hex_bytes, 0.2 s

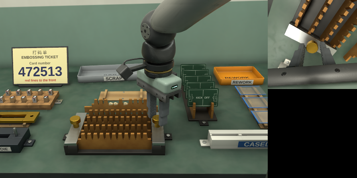R 47 374 558, 0 100 0, -56 0 83, 33. Camera 1239, -1 47 88, 100 3 0

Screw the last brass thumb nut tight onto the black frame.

7FE8008018018007F8FFF
